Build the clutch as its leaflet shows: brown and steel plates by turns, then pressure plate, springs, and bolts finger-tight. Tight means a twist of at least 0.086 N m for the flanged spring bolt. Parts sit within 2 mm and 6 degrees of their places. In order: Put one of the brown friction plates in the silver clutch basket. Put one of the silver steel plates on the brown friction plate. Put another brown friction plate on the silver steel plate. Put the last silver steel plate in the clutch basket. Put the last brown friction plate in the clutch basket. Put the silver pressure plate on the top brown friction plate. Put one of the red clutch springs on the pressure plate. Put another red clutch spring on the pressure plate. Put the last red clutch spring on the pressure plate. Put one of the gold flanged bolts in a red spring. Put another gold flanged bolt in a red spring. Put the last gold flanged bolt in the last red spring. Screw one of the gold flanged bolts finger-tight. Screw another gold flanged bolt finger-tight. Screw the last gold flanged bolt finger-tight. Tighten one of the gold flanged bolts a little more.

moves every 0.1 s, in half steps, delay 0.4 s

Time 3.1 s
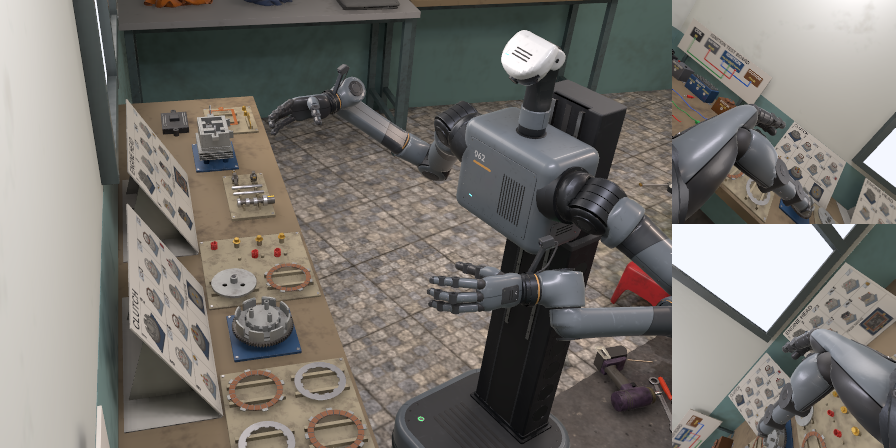C534 R480704677481506402402510519096t517487622i529606624m506607625r482607621e582757724 L561715535417517553555520581096t517513622i529394624m506393625r482393621e698735544

hold
R500494500 L500494500
R500482500e500482500 L500482500e500482500
R500466500e501464498 L500466500e499466502
R500454500e500454500 L500454500e501454498
R500448500e496452505 L500448500e501446494
R500450500e497454503 L500450500e502450496
R500456500e500458500 L500456500e500456500
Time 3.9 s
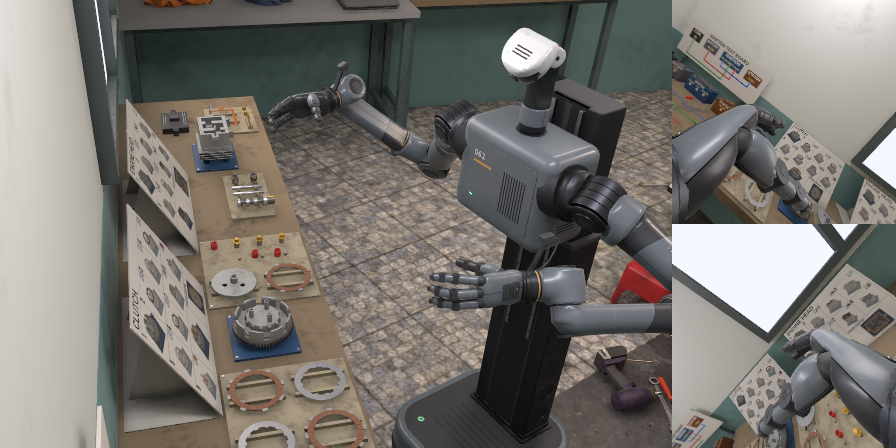C534 R480701677481506402402510519096t517487622i529606624m506607625r482607621e582755724 L561711535417517553555520581096t517513622i529394624m506393625r482393621e698733544

R500462500e503460499 L500462500e501462503
R500474500e507466494 L500474500e498476510
hold
R500498500 L500498500
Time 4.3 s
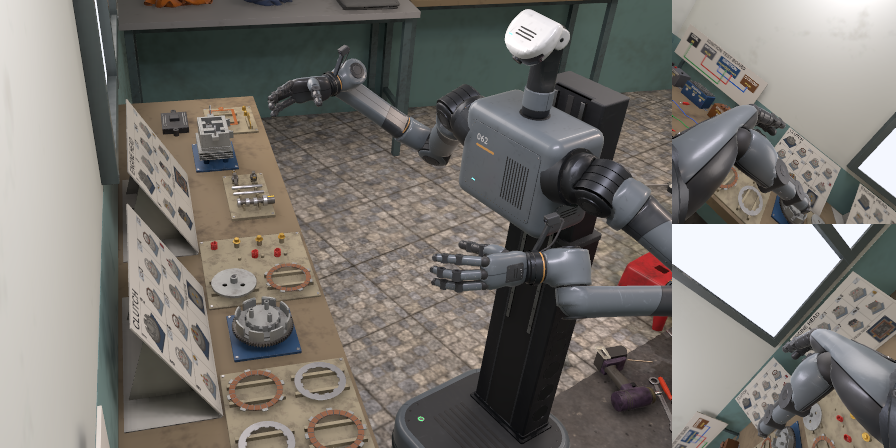C534 R480690677481506402402510519096t517487622i529606624m506607625r482607621e581745725 L561701535417517553555520581096t517513622i529394624m506393625r482393621e698722543

hold
R500498500
hold
B500500501
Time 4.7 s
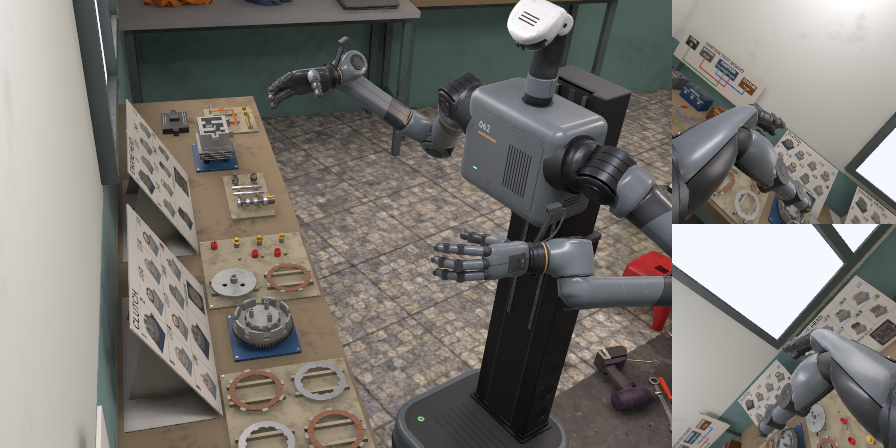C534 R480686677481506402402510519096t517487622i529606624m506607625r482607621e582738724 L561696535417516553555520581096t517513622i529394623m506393625r482393621e698716545

B500500509
B500500524
R499500497 L501500498 B500500542
L504500497 B500500555
B500500563
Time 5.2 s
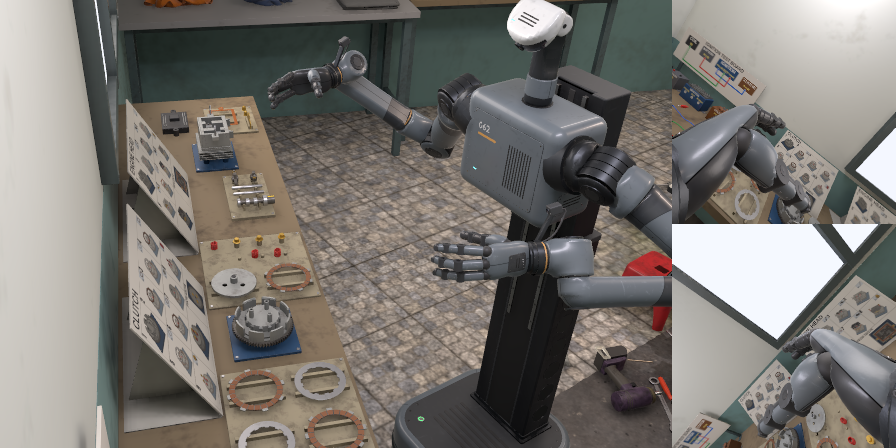C534 R480686677481506402402510519096t517487622i529606624m506607625r482607621e582738724 L561696535417517553555520581096t517513622i529394623m506393625r482393621e698716544

R502498497 L503500499 B500500568
B500500569
B500500567
B500500561
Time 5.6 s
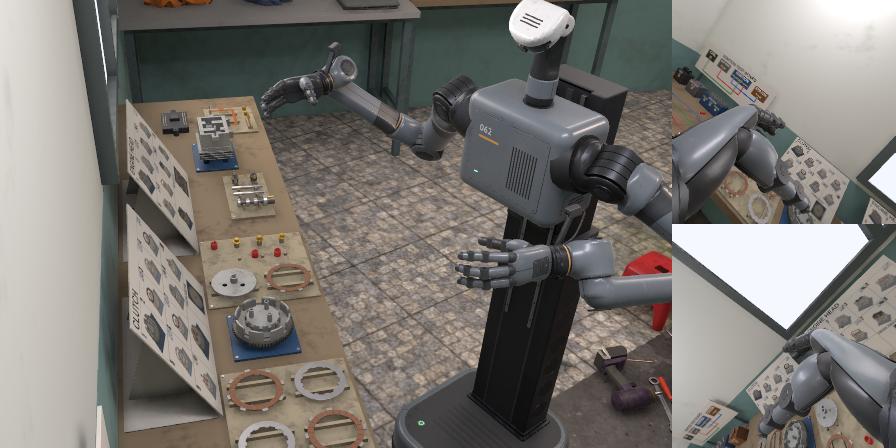C534 R477686664490506401401510511096t517487622i529606623m506607625r482607621e573738719 L570696530413517545548520585096t517513622i529394623m506393625r482393621e708717553

B500500551
R499500501 B500500537
B500500522
R498500504 L496498501 B502500507
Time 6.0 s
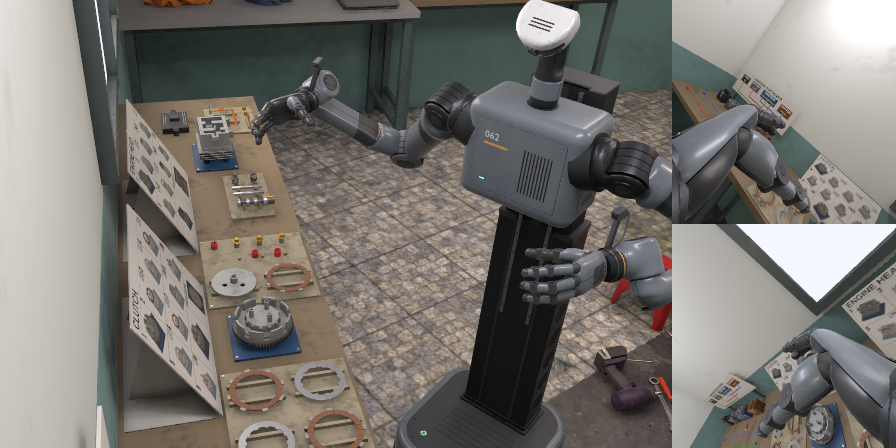C534 R475686629513506401401510488096t517487622i529606623m506607625r482607621e557738706 L596696519404517524527520594096t517513622i529394623m506393625r482393621e723717572

B510500500
B522500498
B536500499
R494504490 B547500499
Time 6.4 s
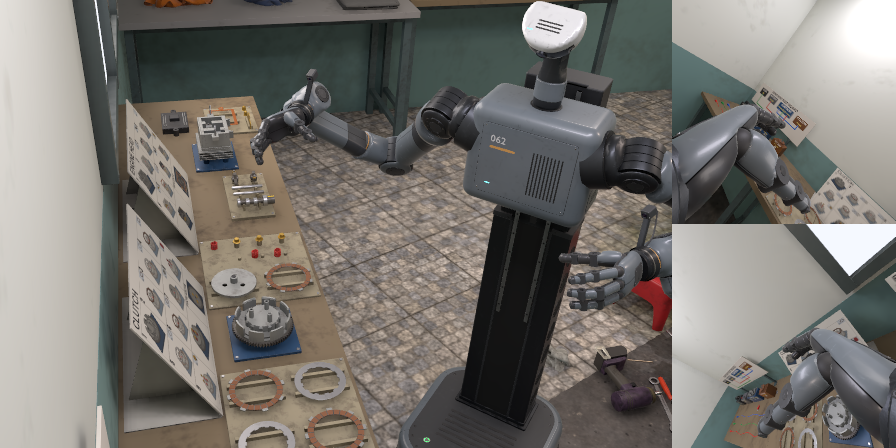C534 R477686610525506403403510476096t517487622i529606624m506607625r482607621e549738697 L611696516402516512515520597096t517513622i529394623m506393625r482393621e730717584

B555500500
B559500500
B560500500
B556500499
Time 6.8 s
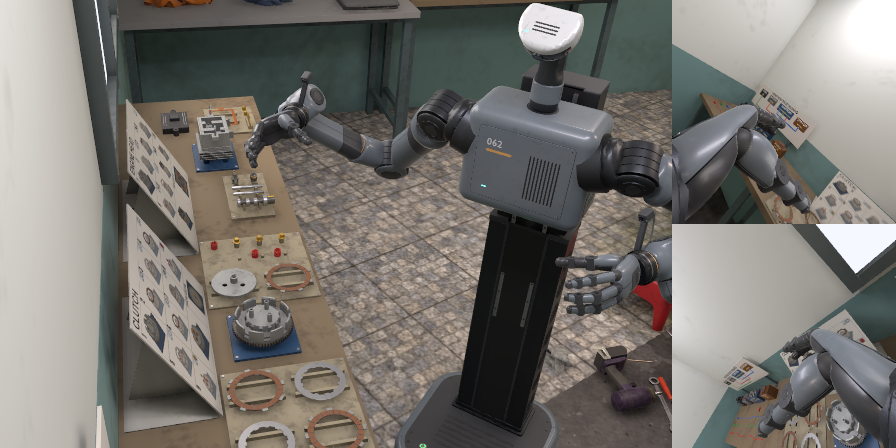C534 R473685604525506403403509476096t517487622i529606624m506607625r482607621e544738689 L607695510402516512515520597096t517513622i529394623m506393625r482393621e726716576

L501500502 B550500499
B541500500
B529500500
B515500500
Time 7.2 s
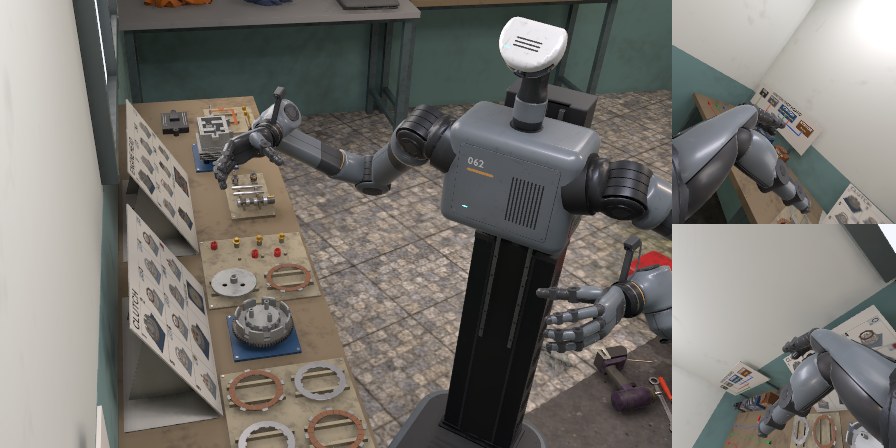C534 R459686581525506403403510476096t517487622i529606623m506607625r482607621e531738667 L592696487402517512516520597096t517513622i529394623m506393625r482393621e712716554

B504500497
B499500488
B499500476
L497500500 B499500463
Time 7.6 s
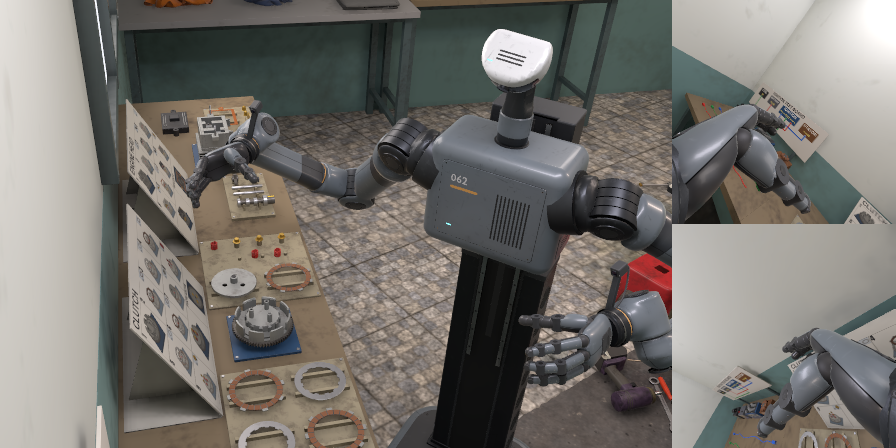C534 R449686565525506403403510476096t517487622i529606623m506607625r482607621e521738652 L582696471402517513516519597096t517513622i529394623m506393625r482393621e702716538

R496502498 L493502496 B500500453
B500500445
B500500438
R502500504 L500498503 B500500432
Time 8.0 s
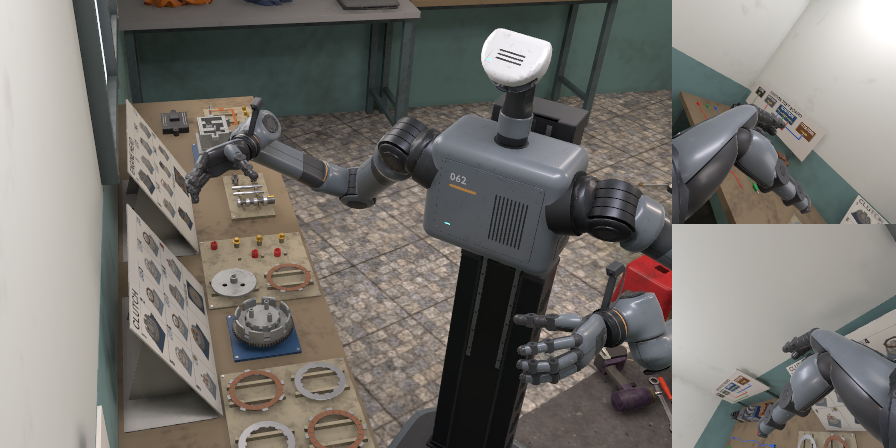C534 R449685571521506402403510479096t517487622i529606623m506607625r482607621e523738654 L579696472403516516519520596096t517513622i529394623m506393625r482393621e700716534

R500500503 B500500426
B500500423
B500500422
B500500424
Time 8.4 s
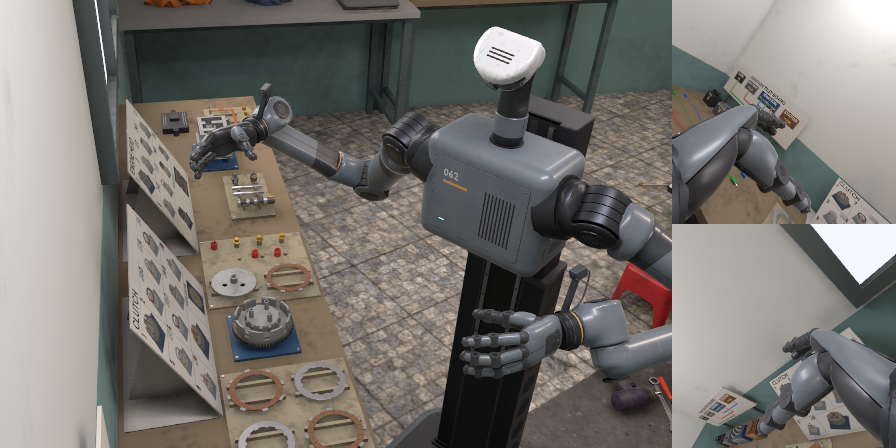C534 R446686591508506400401510493096t517487622i529606623m506607625r482607621e534738665 L561696475406517529532519593096t517513622i529394623m506393625r482393621e689716518

B500500426
L502500501 B500500431
B500500437
B500500445
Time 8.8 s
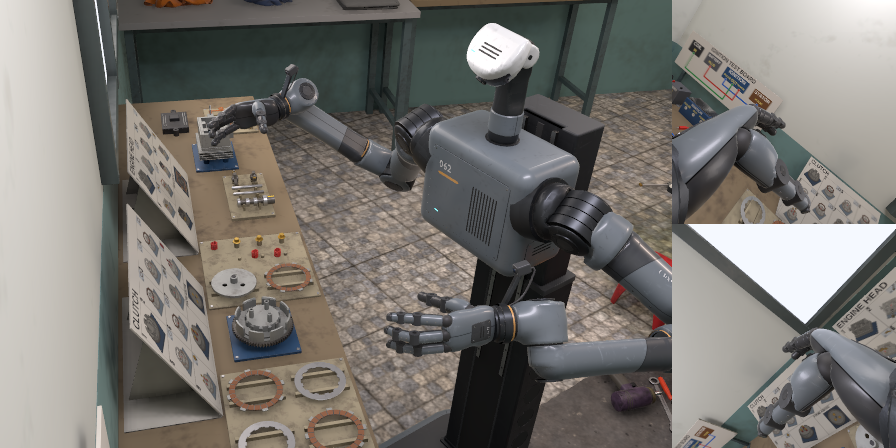C534 R452686630482506402402510518096t517487622i529606623m506607625r482607621e553738678 L533696489416517552555519582096t517513622i529394623m506393625r482393621e670716499

B500500454
R500500498 B500500465
L502500498 B500500477
R498500498 B500500488
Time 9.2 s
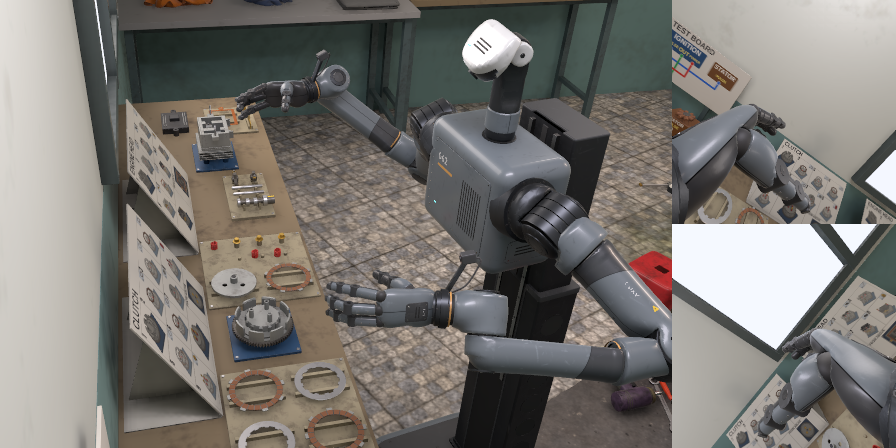C534 R463686661462506408408510539096t517487622i529606623m506607625r482607621e572738686 L513696505429517569571520568096t517513622i529394623m506393625r482393621e649716486

R498500496 L502500496
hold
hold
hold
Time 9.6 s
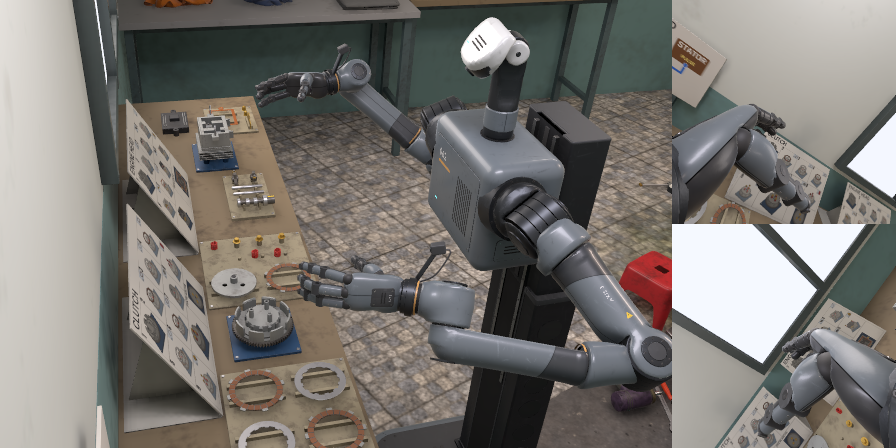C534 R472686675452506412413510548096t517487622i529606623m506607625r482607621e583738688 L504696515437517576578520560096t517513622i529394623m506393625r482393621e637716481

hold
hold
L500498498504500498500
L498496498512500499500
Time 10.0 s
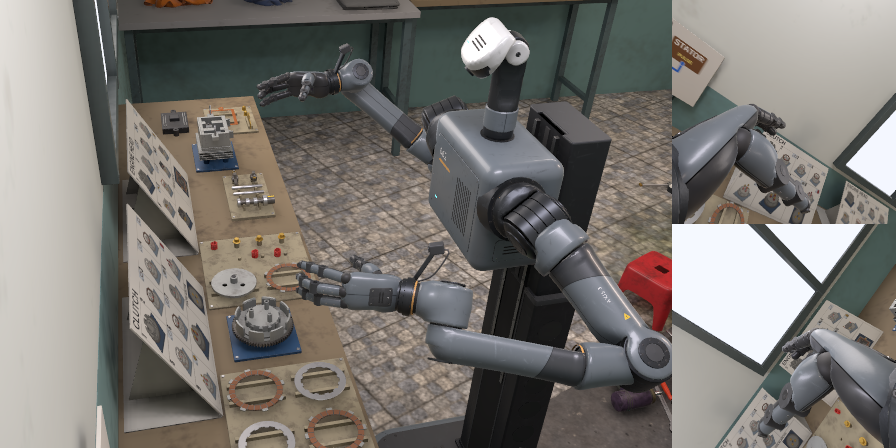C534 R472686676451506413414510549096t517487622i529606623m506607625r482607621e584738688 L504696516438516577578520559096t517513622i529394623m506393625r482393621e636716481

L498492496520498498500
L497490494529498495500
L497488490537500493500
L495486485545500494500e496512504
L494484483553498493500e496510502
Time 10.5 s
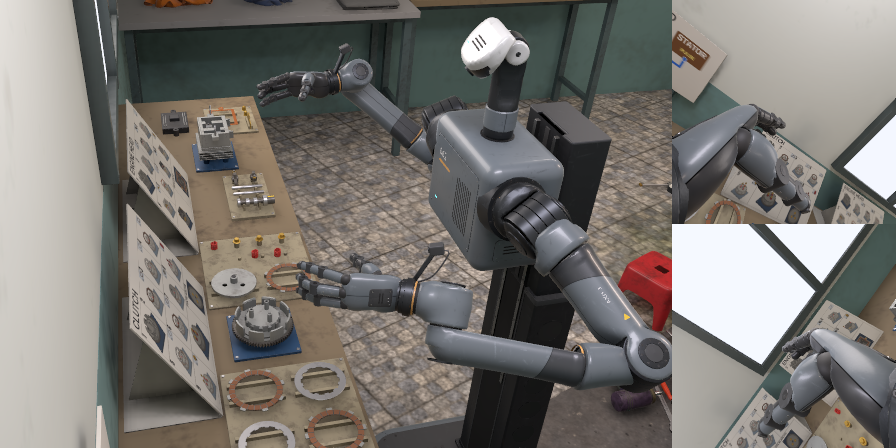C534 R472686676451506413414510549096t517487622i529606623m506607625r482607621e584738688 L503695515438512577578515560096t517513622i529394623m506393625r482393621e636717481

L492484481561498490500e496504500
L490484475567498488500e496502500
L491488469573498489500e496504500
L489492465580498487500e496506500
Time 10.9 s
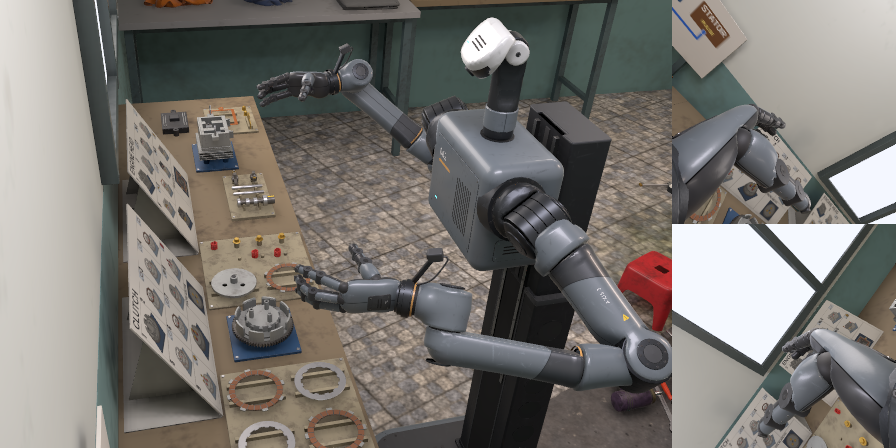C534 R472686676451506413414510549096t517487622i529606623m506607625r482607621e584738688 L502692513437491578578492562096t517513622i529394623m506393625r482393621e636717481

L490496461586500486500e496504500
L488502457592500487500
L486508455596498487500
L486516455598498485500
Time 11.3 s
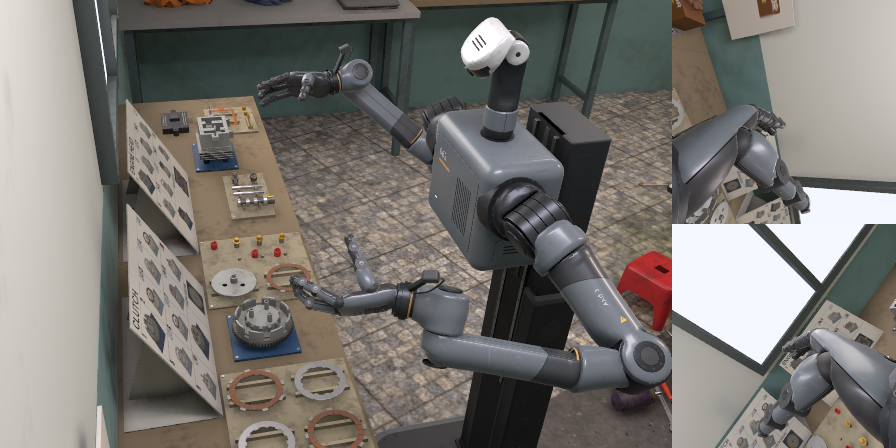C534 R472686676451506413414510549096t517487622i529606623m506607625r482607621e584738688 L500687506434459563575454548096t517513622i529394623m506393625r482393621e635718481

L486524455602498486500
L488532455604498486500
L488540459606498486500e494506499
L487546465606498488500e492504497
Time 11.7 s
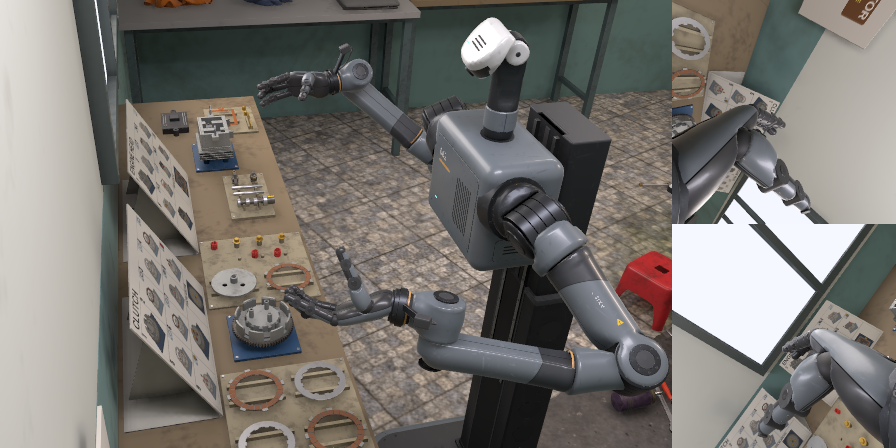C534 R472686676451506413414510549096t517487622i529606623m506607625r482607621e584738688 L497687495428435523568427504096t517513622i529394623m506393625r482393621e634719481

L489550471606498488500
L490554477608498488500
L492556483606496488500e494504499
L493556491601494489500e494500495
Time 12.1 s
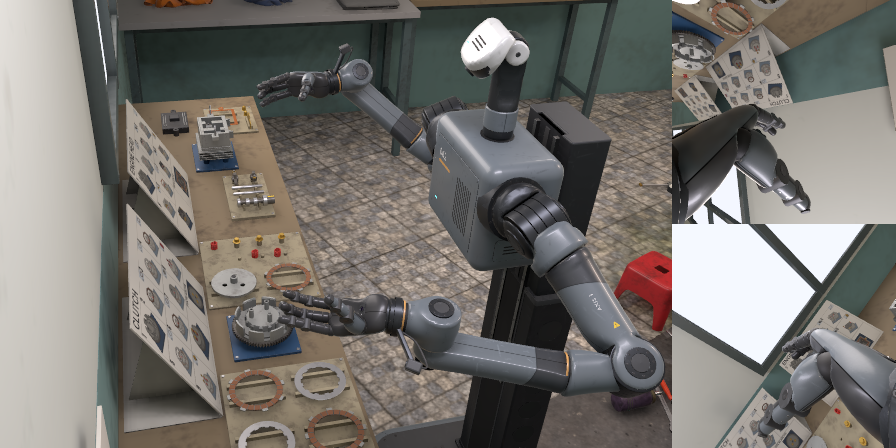C534 R472686676451506413414510549096t517487622i529606623m506607625r482607621e584738688 L494696484421446471560440448096t517513622i529394623m506393625r482393621e633721481

L492554495599494489500e494502497
L494552499595492491500e494502499
L495550506591492491500e496502500
L497546510587492492500e496504500
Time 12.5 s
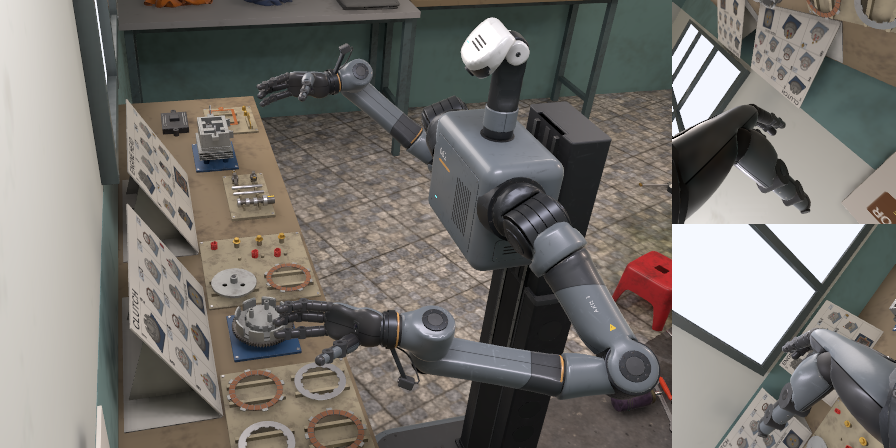C534 R472686676451506413414510549096t517487622i529606623m506607625r482607621e584738688 L492709478419491442559491420096t517513622i529394623m506393625r482393621e631722482

L497540510581490492500e496502498
L497536512573490493500e494502497
L497530512567490494500e496502500
L499528510561490494500e496502500
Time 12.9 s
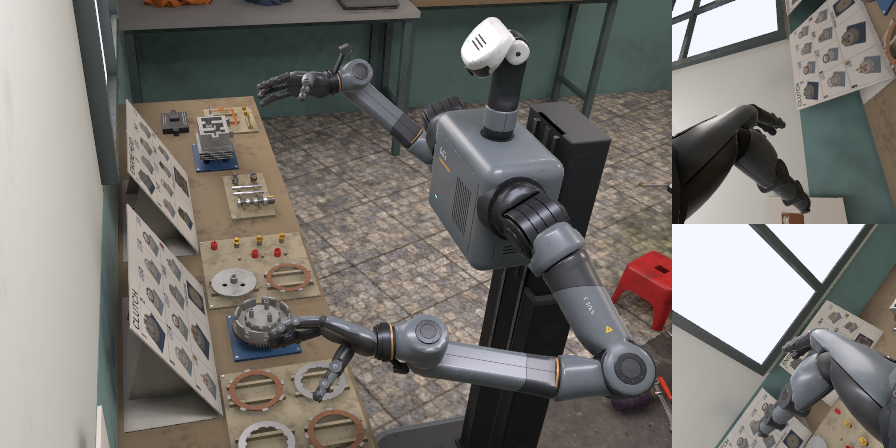C534 R472686676451506413414510549096t517487622i529606623m506607625r482607621e584738688 L491721478423533446564536432096t517513622i529394623m506393625r482393621e630723481

L499524510555492495500e498502500
L499518510547492496500e496502500
L499514508537492495500
L499512506528494497500
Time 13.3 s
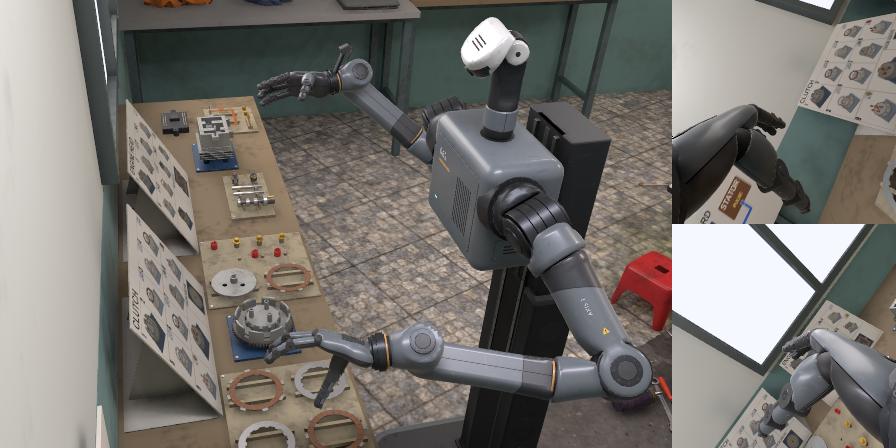C534 R472686676451506413414510549096t517487622i529606623m506607625r482607621e584738688 L490731481430565471571564471096t517513622i529394623m506393625r482393621e629724481

L500508504522496498500
L500504502512498497500
L500502502504500498500e499494494
L500500502502500500500e500496498
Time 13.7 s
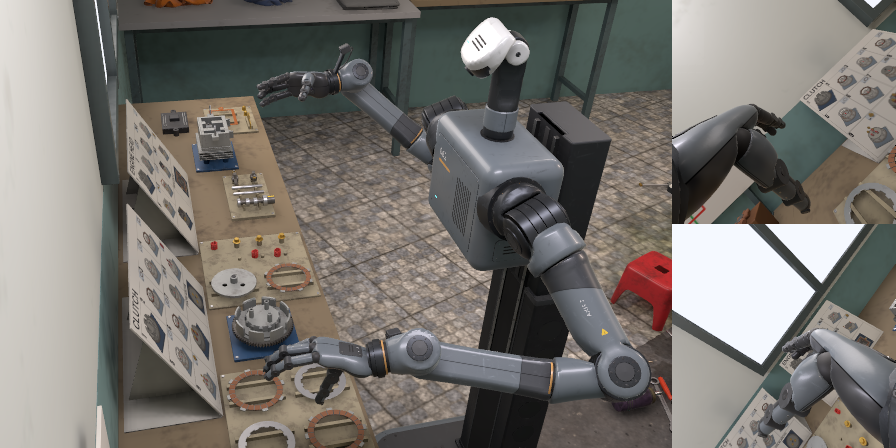C534 R472686676451506413414510549096t517487622i529606623m506607625r482607621e584738688 L490735484434574491575566497096t517513622i529394623m506393625r482393621e628725481

L500500500
hold
hold
Lm500502500
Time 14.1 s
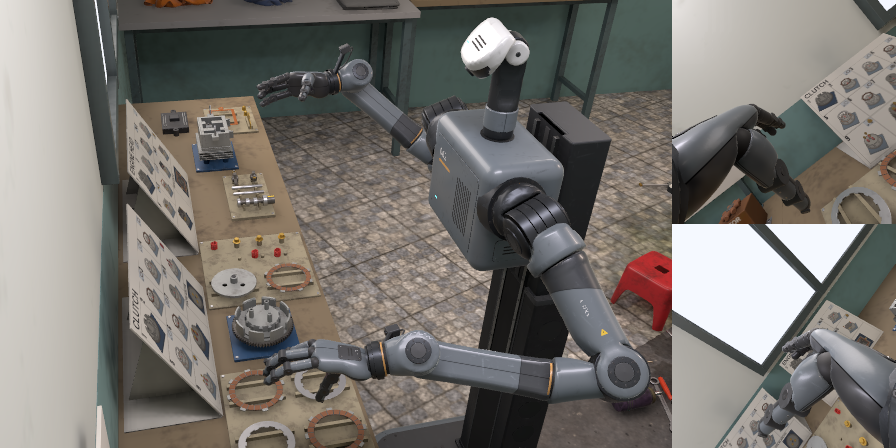C534 R472686676451506413414510549096t517487622i529606623m506607625r482607621e584738688 L490737485435576496576565504096t517513622i529394623m506393625r482393621e628725481

Lm500519499r501511502
Lm500544486r504542495
Li500501500m500555464r505563468
Lm500541458r504551450
Lm500518470r501523457
hold
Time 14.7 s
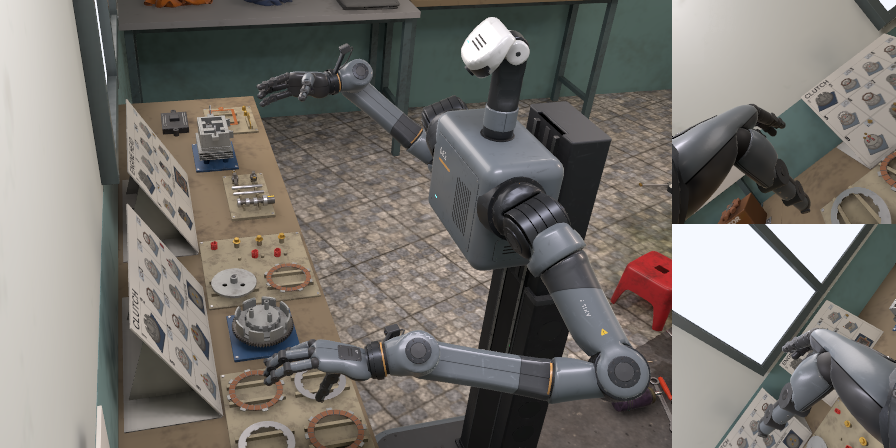C534 R472686676451506413414510549096t517487622i529606623m506607625r482607621e584738688 L490737485435576497575565505096t517513622i529394623m506399625r482396622e628725481

Lm500501494r500501493
Lm500500495r500499495
R500498498498500500500
R500494496494498499500
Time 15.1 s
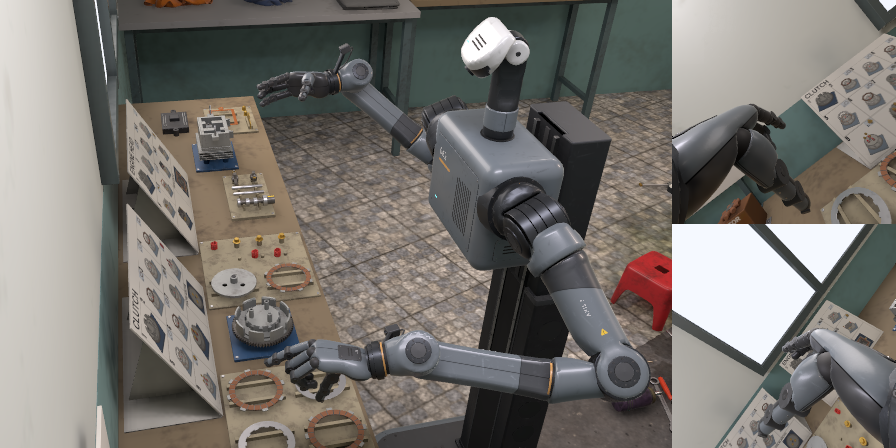C534 R472686676451506413414510549096t517487622i529606623m506607625r482607621e584738688 L490736485435576496575565504071t517513622i529395624m506456583r487460576e628725481

R499488492486496499500e500498504
R497480486474496498500e499496506
R496474480462494494500e499496506
R496466478453490492500e497494508
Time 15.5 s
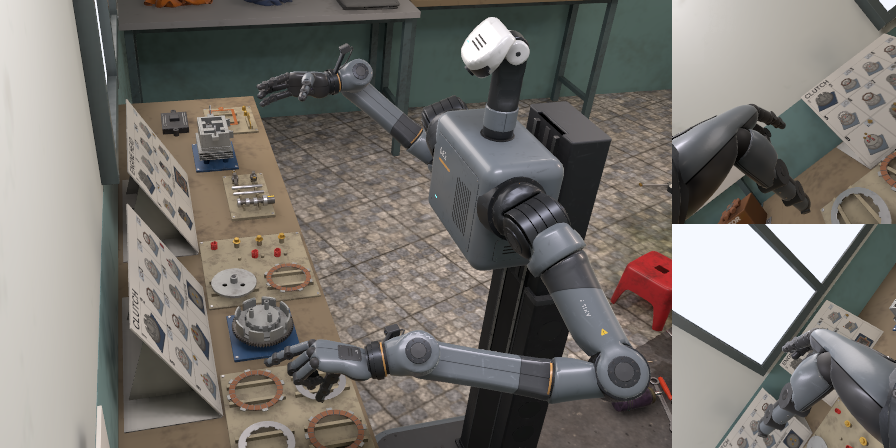C534 R472686676451505413414510549096t517487622i529606623m506607625r482607621e584738688 L490736485435576497575565505071t517513622i529395624m506456575r487460567e628725481

R496462478443488489500e497492508
R496460480435486486500e497492508
R492460481425482481500e497492510
R487462485416478474500e497490512
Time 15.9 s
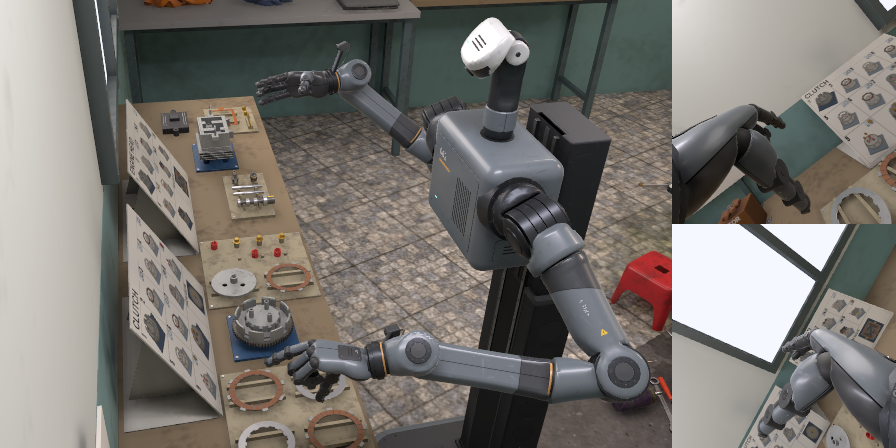C534 R472681673454490412412521543096t517487622i529606623m506607625r482607621e583737689 L490736485435576496575565505071t517513622i529395624m506456575r487460567e628725481

R483468490411476467500e497488512
R478478496405474459500e497488512
R472492501400472452500e497488514
R465506505396470448500e497486514
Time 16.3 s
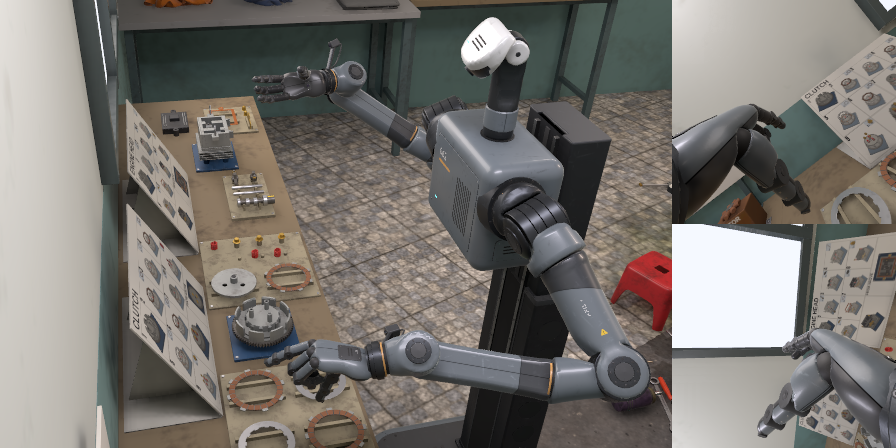C534 R471671668460452422413546516096t517487622i529606623m506607625r482607621e583735692 L490736485435576496575565504071t517513622i529395624m506456575r487460567e628725481

R457522504393470442500
R454540500394470436500
R452558495394470432500
R455574492394472430500
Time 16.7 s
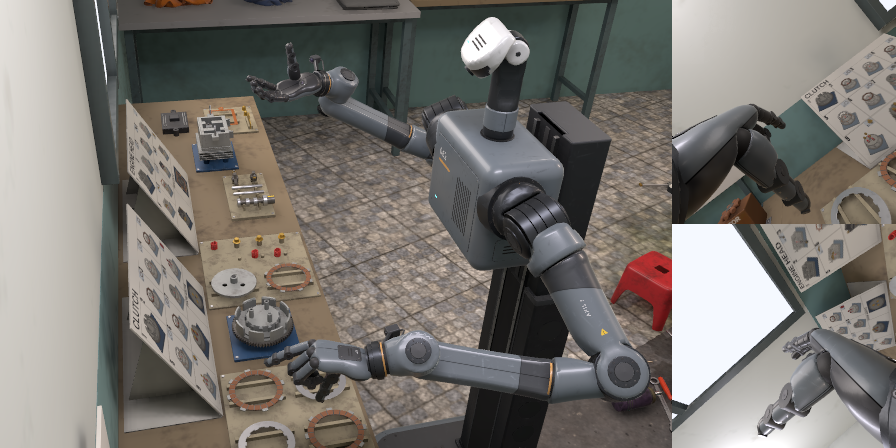C534 R466665669453421461432561459096t517487622i529606623m506607625r482607621e582732694 L490737485435576497575565504071t517513622i529395624m506456575r487460567e628725481

R459588484396476428500
R466598477400480426500
R475602471404482427500
R485602468410486429500
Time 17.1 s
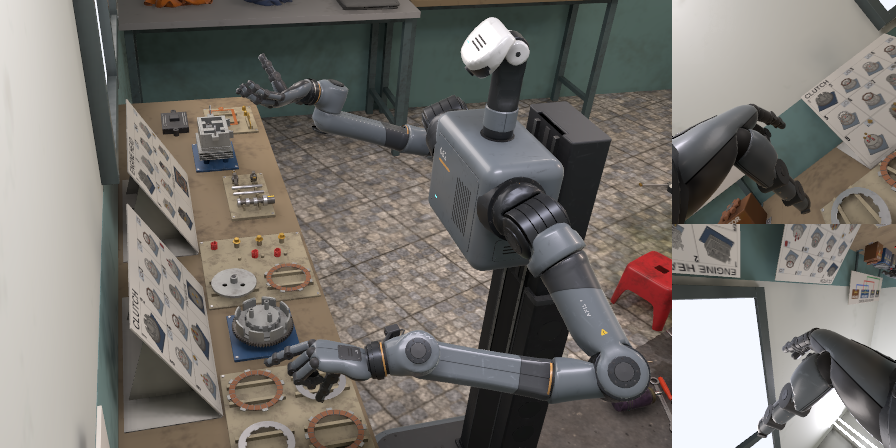C534 R454674670421440508471526408096t517487622i529606623m506607625r482607621e581729698 L490737485435576496575565504071t517513622i529395624m506456575r487460567e628725481

R493600465416492432500
R501596464424496435500
R507588465433498439500e497486510
R511580469443500446500e497484512
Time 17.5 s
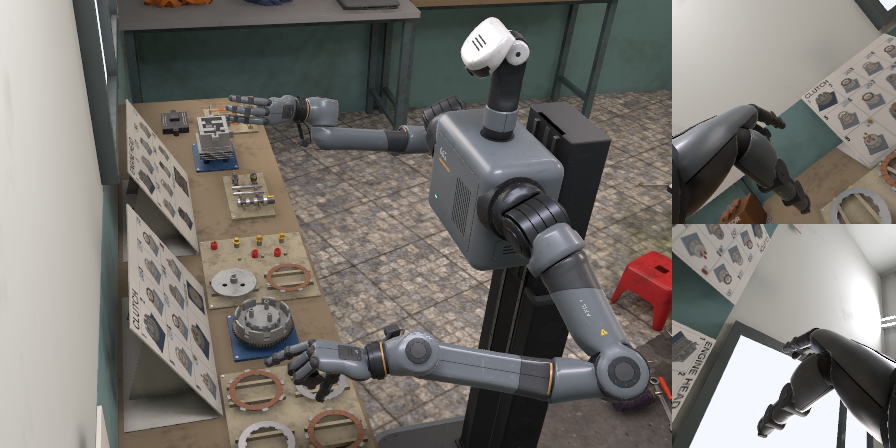C534 R446697666402503517483461409096t517487622i529606623m506607625r482607621e580726700 L490737485435576496575565505071t517513622i529395624m506456575r487460567e628725481

R513568473452502453500e497486510
R514556477462504460500e497490506
R514542481471504469500e499490506
R511530487480502478500e498494504
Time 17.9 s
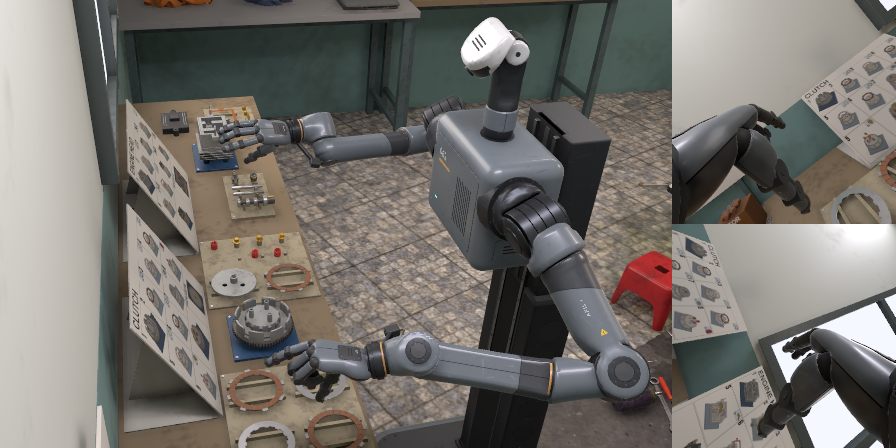C534 R446718658413550499461431438096t517487622i529606623m506607625r482607621e579723702 L490737485435576496575565505071t517513622i529395624m506456575r487460567e628725481

R507516493489502487500e498496502
R502506496e498496502
R500502500498500498500e498498500
hold
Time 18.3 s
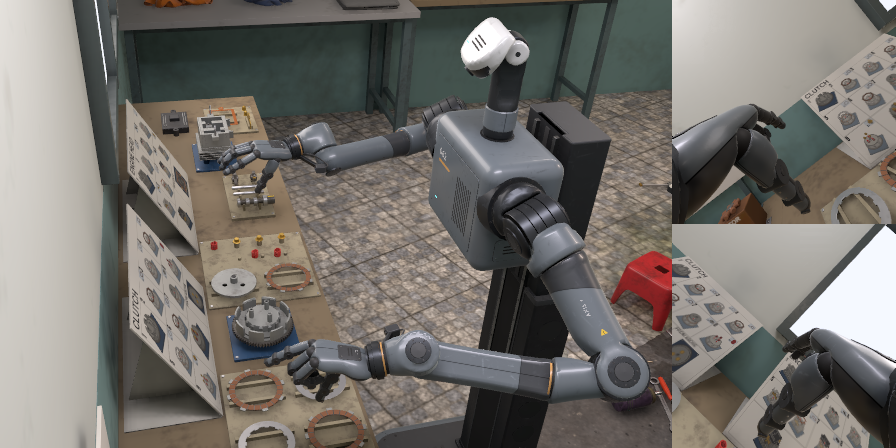C534 R450734652435573477435432466096t517487622i529606623m506607625r482607621e579721703 L490736485435576496575565504071t517513622i529395624m506456575r487460567e628725481

hold
hold
Rm500495500r500499500
Rm500471496r502482501
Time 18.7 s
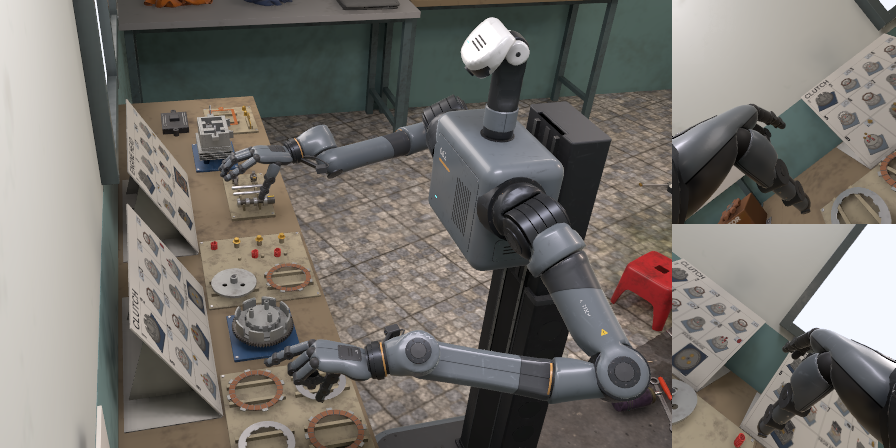C534 R451737650440576474430435470096t517487622i529606623m506607625r482607621e579721703 L490736485435576497575565505071t517513622i529395624m506456575r487460567e628725481

Rm500447478r504452490
Ri500499500m500448461r505438462
Rm500469457r503457451
Rr501483463
Rr500498481
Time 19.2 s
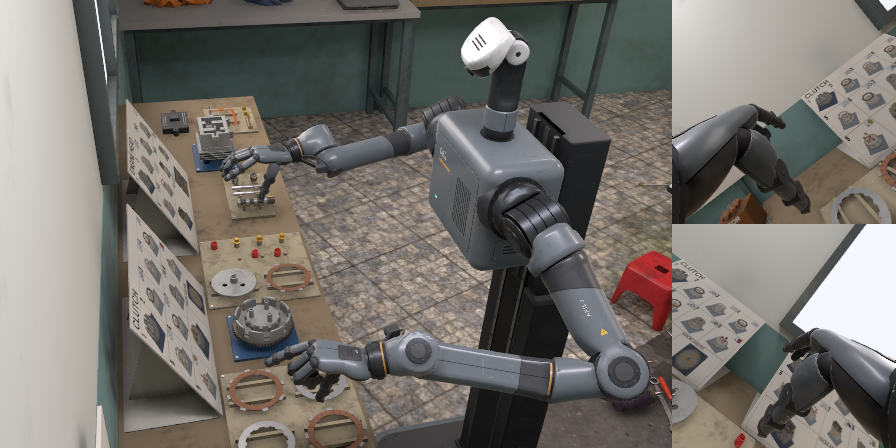C534 R451737650440576474430435470096t517487622i529606623m506597624r483602622e579721703 L490737485435576497575565505071t517513622i529395624m506456575r487460567e628725481

Rm500499497r500500492
Rt500502501i499494502r500500495 Lt500498501i499506502
Rt500507502i499487502m500500499 L495506508498504498500t500493502i499513502
Rt500511502i499485499 L488512519495510491500t500489502i499515499
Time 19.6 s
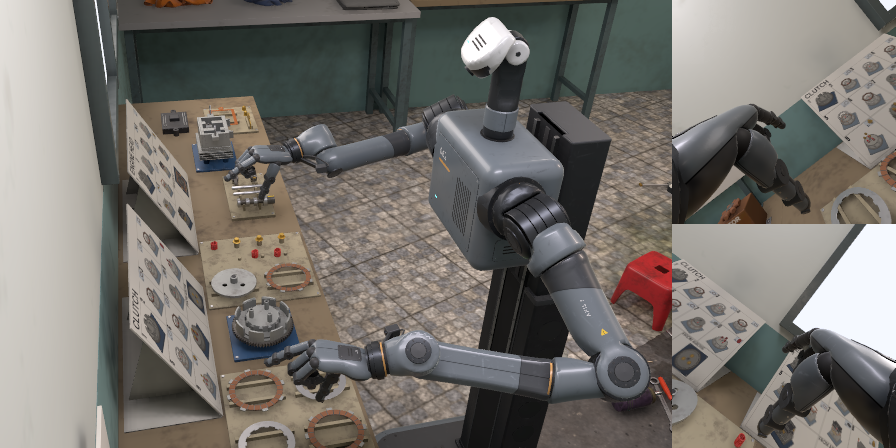C534 R451737650440576474431434470071t517487622i529605624m506545578r487541575e579721703 L490736485435576497575565505071t517513622i529395624m506456575r487460567e628725481

Rt500511501i499489497 L477524536492522483500t500489501i499511497
Rt500511498i500491490 L467536551490532477500t500489498i500509490
Rt500510493i499489486 L462540557490536475500t500490493i499511486
Rt500511487i499489488 L460542559489536473500t500489487i499511488
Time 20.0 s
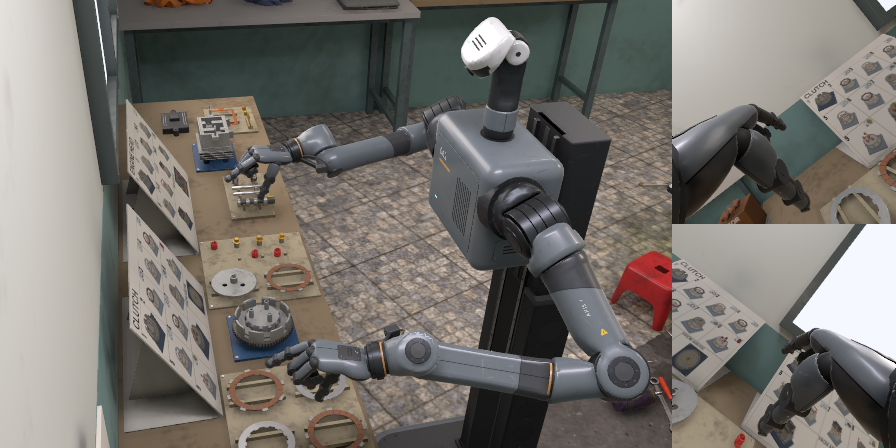C534 R451737650440576474431434470065t517490623i528598625m506544575r487540567e579721703 L490737486435576497576565503065t517510623i528401625m506456575r487460567e627724481

Rt500511486i499490494 L462542559487536473500t500489486i499510494e396420456
Rt500510490i499490498 L463540555487536473500t500490490i499510498e394440474
Rt500510495i500494499 L465540555488534473500t500490495i500506499e395460488
Rt500508499i500498499 L462542561489536471500t500492499i500502500e394484500
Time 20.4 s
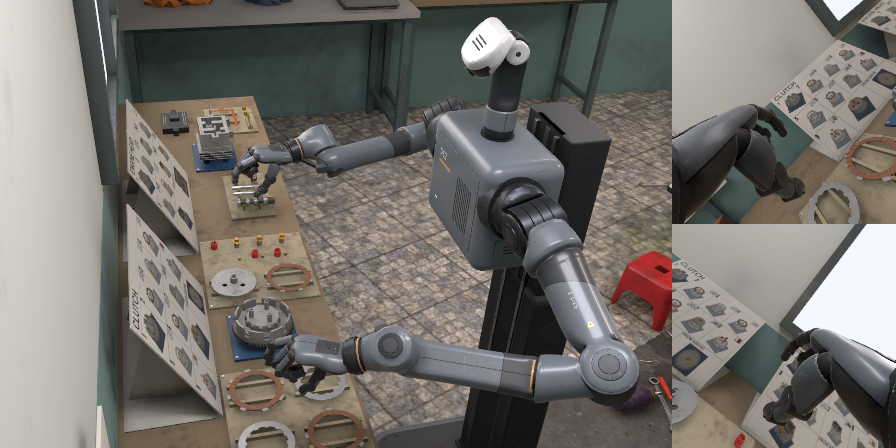C534 R451737650440576474431434470041t517505622i527581615m506544575r487540567e579721703 L484745496448585504583552482041t517495622i527419615m506456575r487460567e615710467

Rt500504499i499494498m500500499r500500499 L455550574487544467500t500496499i499506498m500500499r500500499e376512516
Rt500498500i500499500m500499500r500500501 L454554582485546466500t500502500i500501500m500500499r500501500
Rt500502500m500499500r500500501 L456554580487542471500t500498500m500500501r500501500
R500500502t500501500i500499500r500500501 L463548569488534477500t500499500i500501500m500500501r500500501
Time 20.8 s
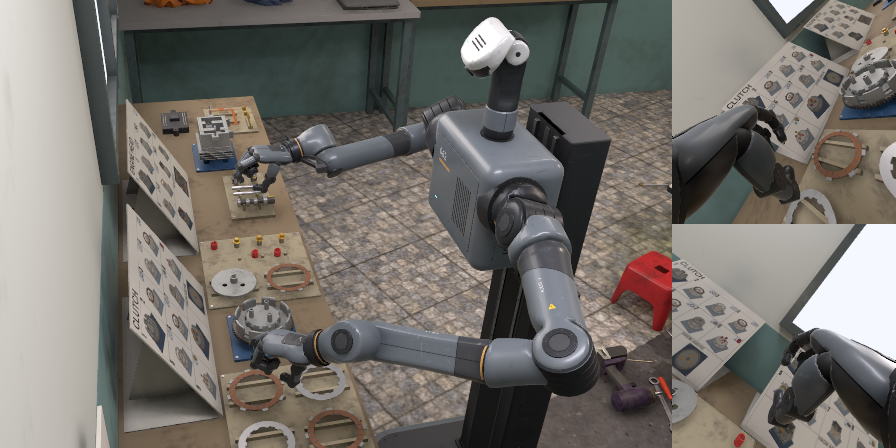C534 R451737651440576474430435470022t517518608i526569609m506544575r487540567e579721703 L476755508468594506584532456022t517482608i526431609m506456575r487460567e592697461

Rt501510498i499491497m500500498r500500497 L475538552492522483500t501491497i499509496m500500498r500499498
R502498498t500501500i500501501m500501500r500500499 L485528531497512492500t500499500i500499500m500500499r500499500
Rt499500501 L493518515t499500501
Rt499498501r500500501 L495510506500500500500t499502502m500500501
